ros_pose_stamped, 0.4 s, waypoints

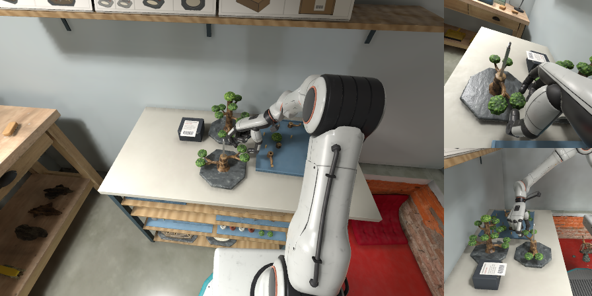R 605 85 94, -22 11 -97, 43 90 0, 27, tips 24 32 155, 24 100 157, 9 62 99, -14 58 87, -31 56 78. Base. Camera 20 159 786, 65 2 -76, 3 -100 0
pose: {position: {x: 0.6046, y: 0.0846, z: 0.0942}, orientation: {x: -0.217, y: -0.968, z: -0.028, w: 0.121}}
gripper: {position: 0.0271}
thumb: {thumb_x: 0.0241, thumb_y: 0.0323, thumb_z: 0.1547}
index: {index_x: 0.0236, index_y: 0.0998, index_z: 0.1566}
middle: {middle_x: 0.0090, middle_y: 0.0616, middle_z: 0.0995}
ring: {ring_x: -0.0138, ring_y: 0.0584, ring_z: 0.0871}
little: {little_x: -0.0309, little_y: 0.0563, little_z: 0.0784}
base: {forward: 0.0000, left: 0.0000, turn_left: 0.000}

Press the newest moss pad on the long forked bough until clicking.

pose: {position: {x: 0.6045, y: 0.0851, z: 0.0999}, orientation: {x: -0.217, y: -0.968, z: -0.028, w: 0.121}}
gripper: {position: 0.0269}
thumb: {thumb_x: 0.0232, thumb_y: 0.0327, thumb_z: 0.1547}
index: {index_x: 0.0237, index_y: 0.0993, index_z: 0.1566}
middle: {middle_x: 0.0090, middle_y: 0.0616, middle_z: 0.1056}
ring: {ring_x: -0.0143, ring_y: 0.0587, ring_z: 0.0921}
little: {little_x: -0.0299, little_y: 0.0562, little_z: 0.0815}
